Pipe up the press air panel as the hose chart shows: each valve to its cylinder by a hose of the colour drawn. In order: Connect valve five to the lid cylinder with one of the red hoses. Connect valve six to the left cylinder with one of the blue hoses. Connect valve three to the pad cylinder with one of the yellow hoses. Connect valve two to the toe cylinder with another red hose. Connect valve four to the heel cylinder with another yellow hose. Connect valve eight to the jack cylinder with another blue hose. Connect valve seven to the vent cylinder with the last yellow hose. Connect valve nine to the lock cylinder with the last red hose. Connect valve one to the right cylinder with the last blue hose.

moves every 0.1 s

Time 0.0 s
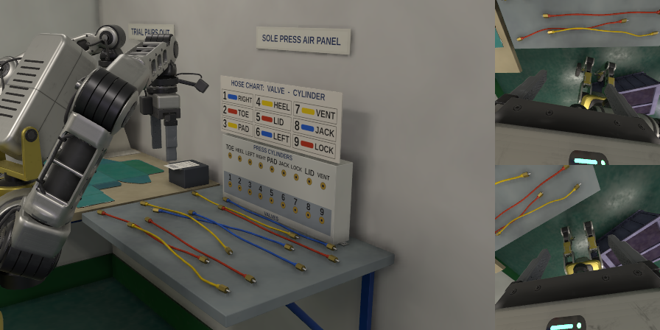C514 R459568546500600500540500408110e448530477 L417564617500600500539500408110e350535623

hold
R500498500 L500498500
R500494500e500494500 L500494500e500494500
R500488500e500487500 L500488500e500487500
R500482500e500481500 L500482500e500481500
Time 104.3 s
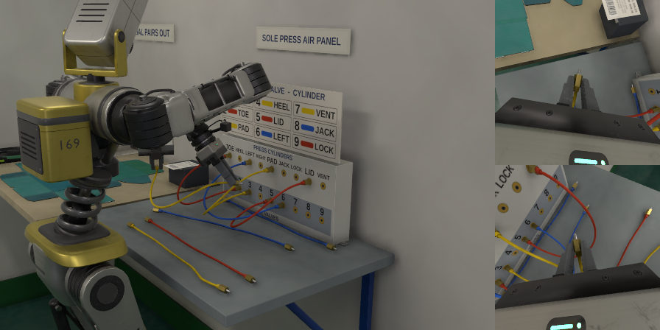C514 R495609636559580490486499401015e505535591 L430616704493582556599498514015e368552698

R504488535501480500500 L530482503500518499500
R505490536502481500500 L532484502500518500500
R505494535502481500500 L533485501500518500500
R505497535501481500500 L535486501500519500500
R504500533501482500500 L535487500500520500500
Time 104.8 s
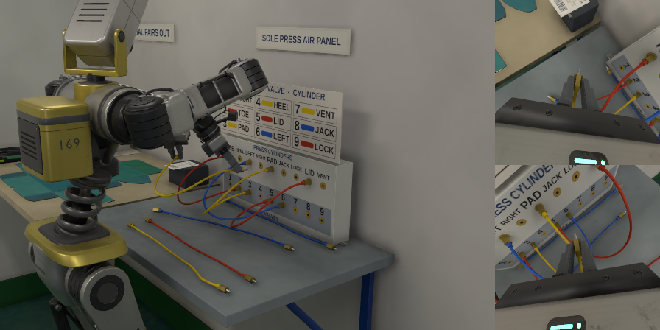C514 R498605655558580513521500402015e503532592 L448608705512582555598498480015e373549699

R503504531501483501500 L535490499501520500500
R503508529501484501500 L536492498501519499500
R503512528501485500500 L536493497501519499500
R502516525500487500500 L535496496501519500500
R501521523500488500500 L534498495501519500500
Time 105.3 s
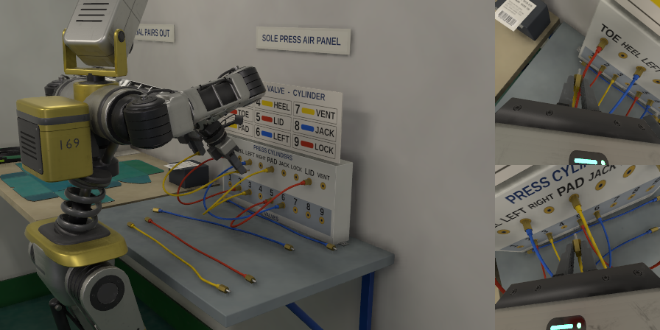C514 R499611669552581528546501411015e502537595 L466604703531581549585499447015e381547699

R501527521500489500500 L534502493500519500500
R501533518500490500500 L533505493501519500500
R502538515500491500500 L531509495501518500500e517499499
R503541512499493500500 L529512497501516500500e517502499
R504537509499496500500 L522512500500511500500e514506499
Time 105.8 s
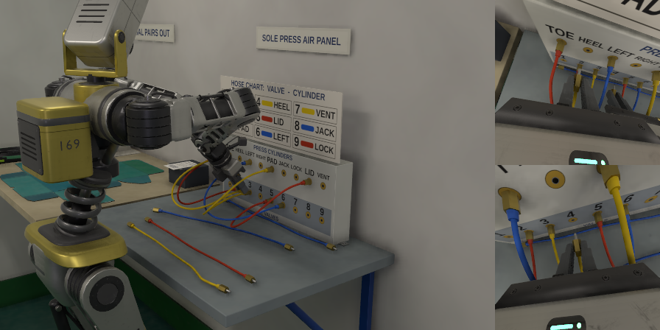C514 R501630678547581535560500420015e499550599 L483608700545581538564501423015e390548699

R505529507500497500500 L515512503500506500500e509506500
R506517505e499519499 L510507505500503499500e507503499
R506505504e502514497 L507502505
R505500503 L504500503
R503499502 L502500502
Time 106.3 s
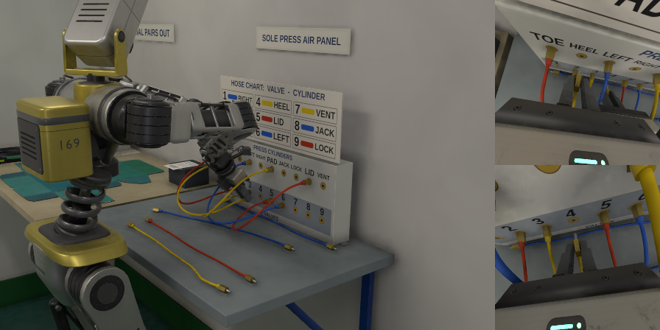C514 R503636680547581536561500421015e497559599 L487611702547581536561500421015e393549699

hold
hold
hold
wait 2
R506500504499501501500 L504499504500501501500
R511500507 L508498508
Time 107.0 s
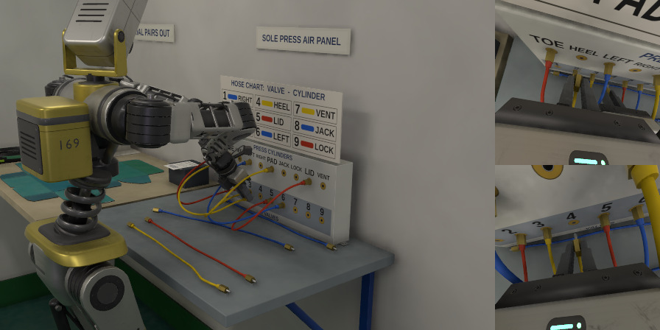C514 R505636681546581536561500421015e497559599 L488611703546581536560501420015e394549698

R511501507 L510498508
R509500505 L508500506
R507500504 L504501504
L502501502
hold
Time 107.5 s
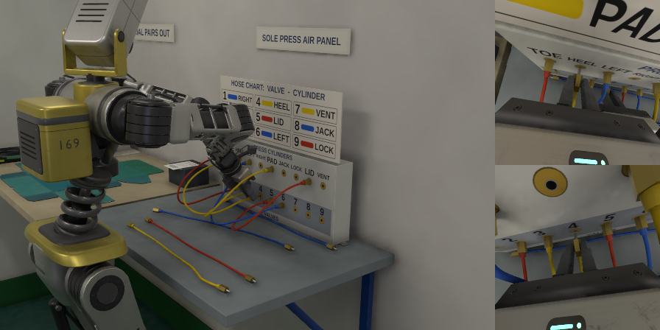C514 R507636683546581536562500421015e496560600 L491610706546581536560501420015e396549698

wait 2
R504499500 L501500501
R505499500
R506499501 L503500502
R507500503 L505500503
R509500505 L506500505
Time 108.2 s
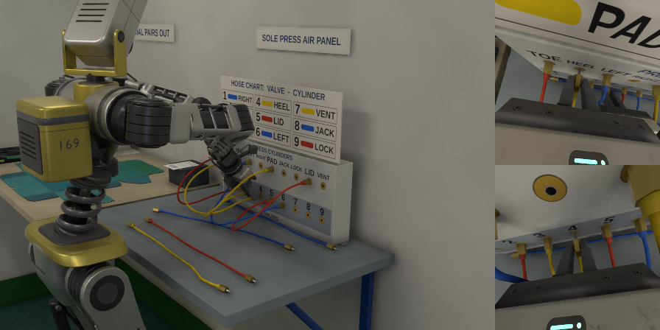C514 R508636684546581536562500421015e495561600 L492610706546581536560501420015e397549698

R510500505 L506500505
R509499504 L506500505
hold
hold
hold
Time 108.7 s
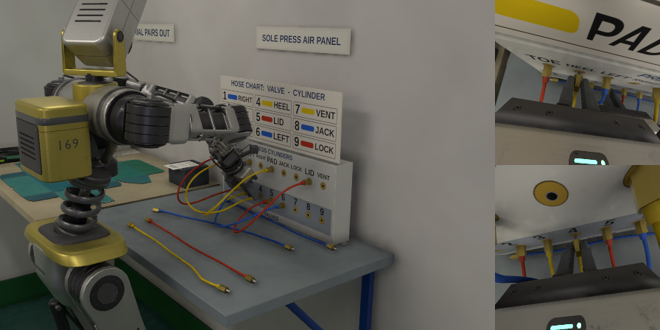C514 R509636684546581536562499421015e495561600 L493610707546582535560501420015e399549697

R503499500
R498499496
R497500496
hold
hold
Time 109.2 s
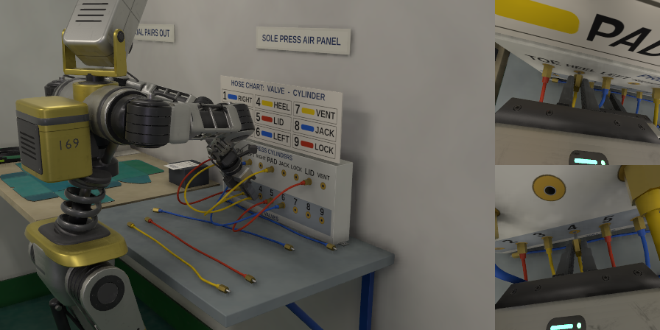C514 R508635683546581536561500421015e496560600 L493610707546582535560501420015e399549698

hold
R502502501
R502503502
R504503503
R506502503
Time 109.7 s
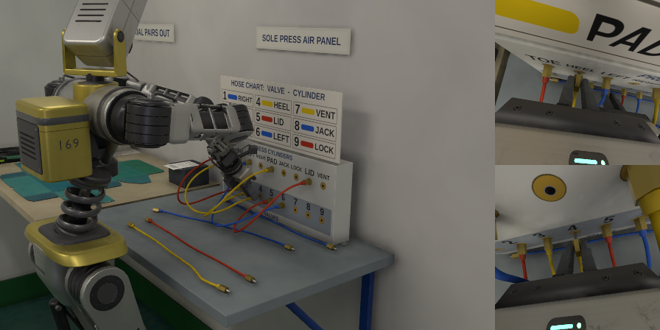C514 R508636684546581536561500421015e495561600 L493610707546582535560501420015e399549698

R507502504
R508501505
R508501505
hold
hold
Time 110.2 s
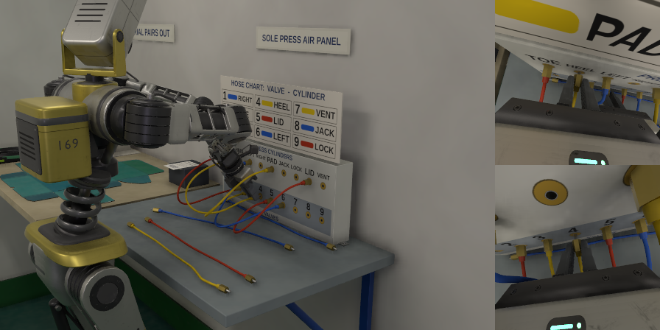C514 R509636684546581535561499421015e494561600 L493610707546582535560501420015e399549697

R503501500
R498501497
R497501496
R499501498
hold
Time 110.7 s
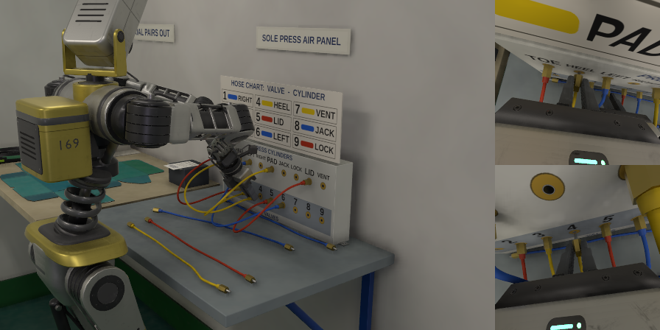C514 R508636683546581536561500421015e496560600 L493610707546582535560501420015e399549698

hold
hold
R496502496
R492502493
R491501492
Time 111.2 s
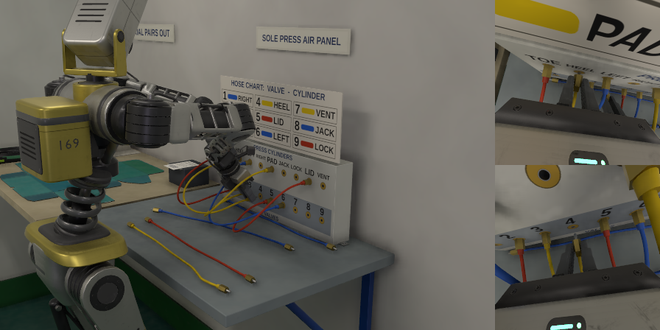C514 R506636681546581535561500421015e497560599 L493610707546582535560501420015e399549698

R492500494
R495500497
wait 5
R500501501
hold
hold
R501501501
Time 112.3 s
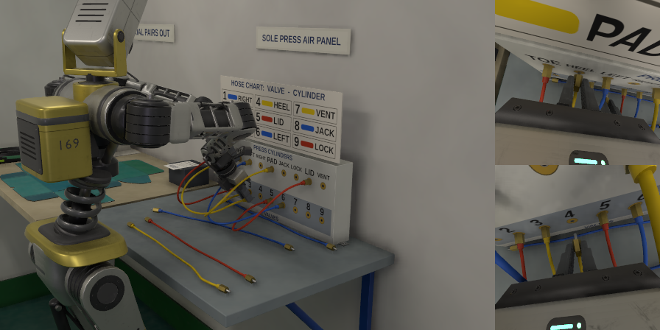C514 R504636680546581535561500421015e497559599 L493610707546582535560501420015e399549698

hold
R501501501
R505500504499499501500
R509499507
R510499508500499501500
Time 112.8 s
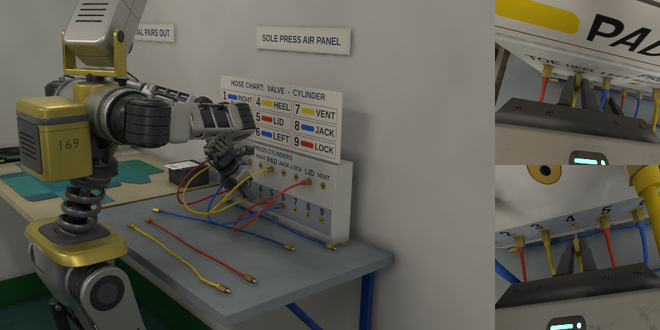C514 R506636681545582535561500421015e497560599 L493610707546582535560501420015e399549698

R508500507
R506501504
R503501502
hold
hold
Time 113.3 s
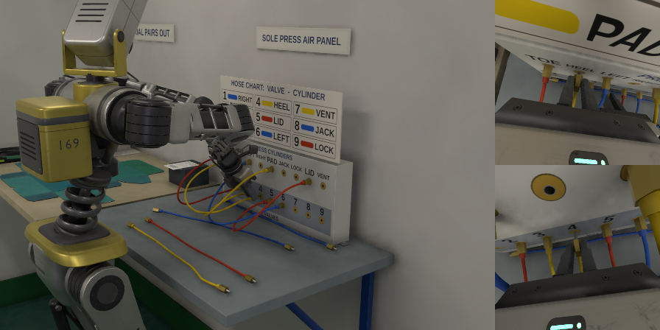C514 R508636683545582536562500421015e496560600 L493610707546582535560501420015e399549698

R503501502
R506501504
R507501506
R507501506
R507501505
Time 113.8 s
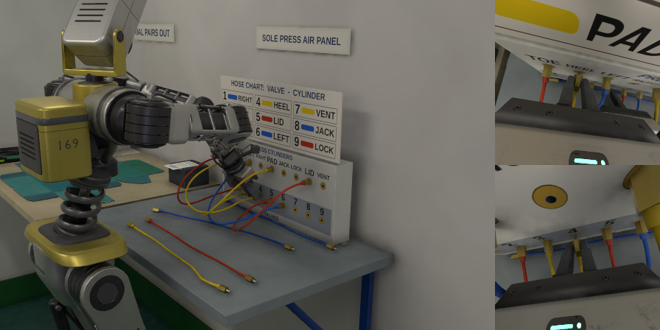C514 R510636685545582535562500421015e495561600 L493610707546582535560501420015e399549697

R507501505
hold
hold
R509501506501500499500 L507500507501501498500
R514501508502500499500 L510500511501501497500
R517501510505500500500 L513500515499500494500
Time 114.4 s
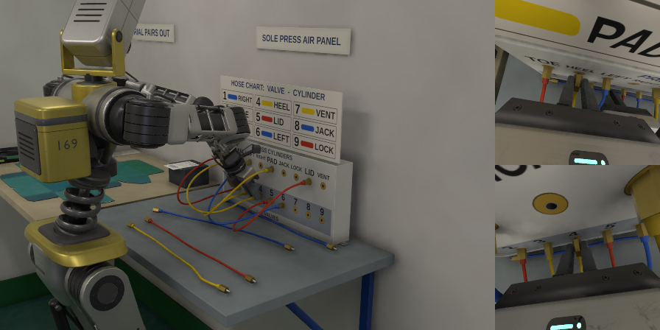C514 R510636685545582536561501421015e494562601 L494610708547581534559499420015e399550697

R520501511507500501500 L514500517498499493500
R520501511501499497500 L513500516504499498500
R518501509496499493500 L511500515509499502500
R517501509501499497500 L511500515505499498500
R516501508508500502500 L510500514497500493500
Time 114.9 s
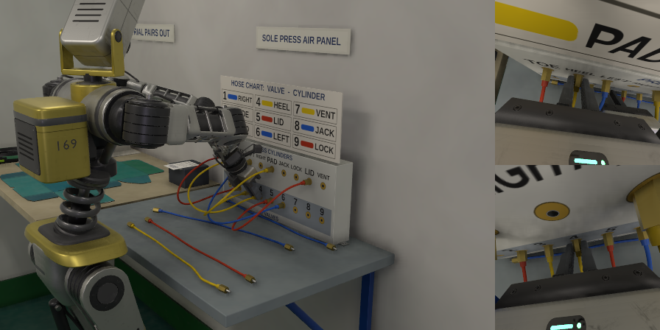C514 R511636686544582536562501421015e493563601 L494611708547581534560499420015e400550697

R508501504504500501500 L505499507498500496500
R501501500498500499500 L499500500503499501500
R499501499497500498500 L498500499504499503500
hold
hold
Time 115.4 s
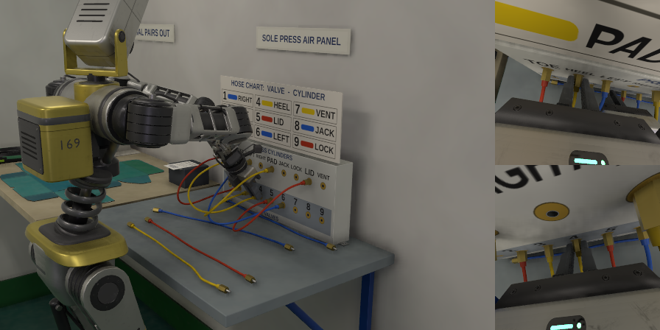C514 R511636686545582535561500421015e494562601 L494611708547581535560500420015e399550698

hold
R500501499500500500515 L499500499500500500515
hold
hold
hold
R498495499 L499494499
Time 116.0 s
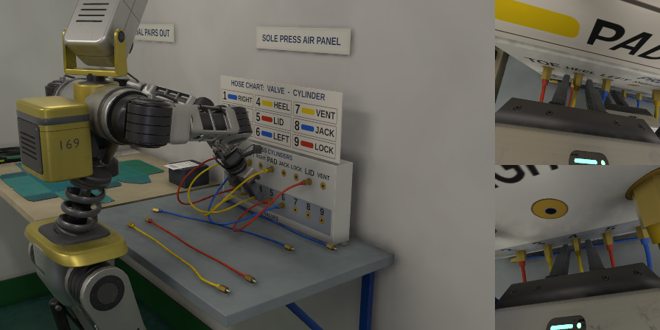C514 R511636685545582535562500421030e494562600 L494611708547581535560500420030e398550698

R495484497 L496484497
R493473496500502501500 L490477496499498500500
R490467496499505504500 L482480496497493501500
R489467495499509508500 L476488499495488501500
R489470492500512510500 L472496502493484500500
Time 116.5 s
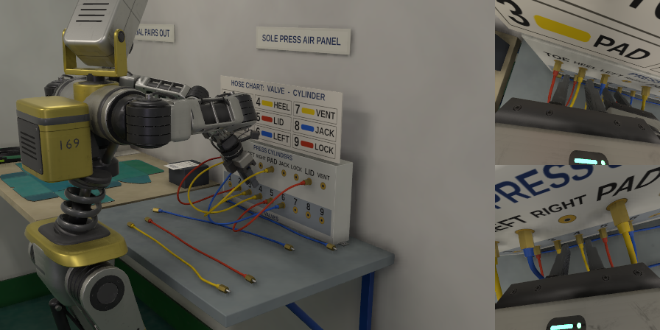C514 R507623683542585532556503417030e498553599 L487602706543583536567498426030e393546698

R491474488500513511500 L470500503493483500500
R494476484500513512500 L470503502493483500500
R497479481500512512500 L472505502492483500500
R501482478500512512500 L473508502492482500500
R503485477501512512494 L474509501493482499494
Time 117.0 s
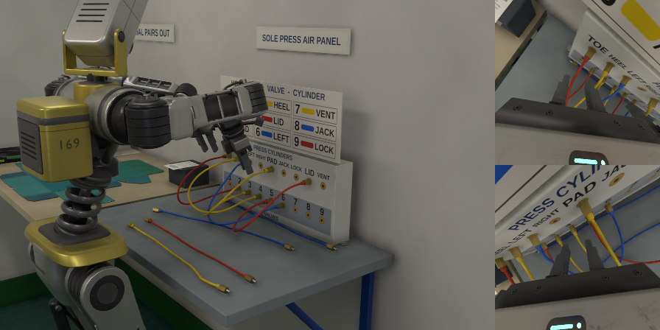C514 R504611675530592524533513407030e505545593 L472604708531588536587489452030e384547699

R505487474501512512500 L475510500493483499500e487500499
R508489472501512511500e523494472 L476510499493483499500
R510492470501512511500e523493470 L477510498493483499500e488502498
R512493469502512511500e522497469 L478511497493483499500e488505500
R513497467501512511500e522503465 L479513497493483500500e489507498
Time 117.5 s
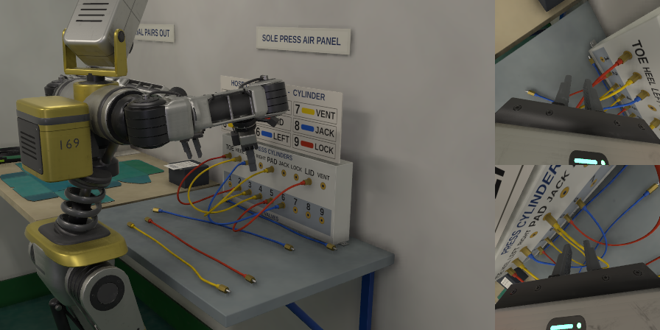C514 R508605659515596522508521403024e517542578 L459609707522592533597483483024e376547699

R516499467501512511500e520504463 L480512496493482500500
R517501466501512511500e518504461 L481513495493482499500
R517504466501512511500e515504462 L482513494493483499500
R518506466501512511500 L482513493494483499500
R519508467501512510500 L483513493494482500500
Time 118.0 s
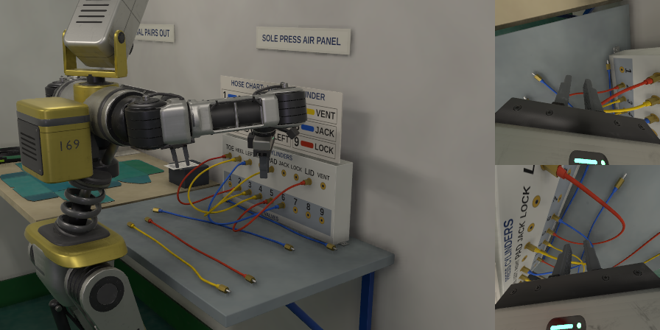C514 R517606641501597523482523404024e526545557 L449616705513595527597481518024e371551698

R519510467501512510500 L484513492494482500500
R518512469501513510500 L484514491494483500500
R517515470500513510500 L484514491494483500500
R517516472500513509500 L485514490493482500500
R516519474500513509500 L486514490493482500500
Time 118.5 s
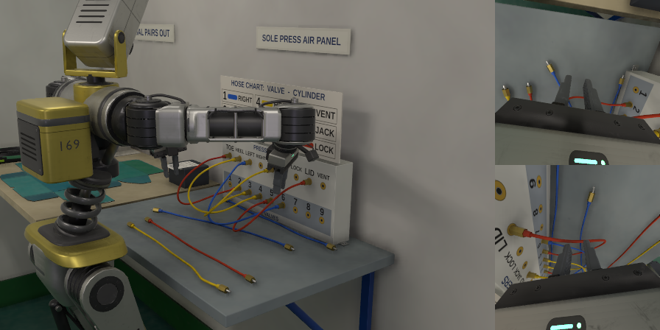C514 R526613625489596526456519412024e528551539 L440623700506598519585485550024e367553698

R515521477500514509500 L486514489494483500500
R513524480499514510500 L487514489494483500500
R511526483499514510500 L487515489494482500500
R509528486499515509500 L487516489493482500500
R507530489499515508500 L487517489493483501500e495500499
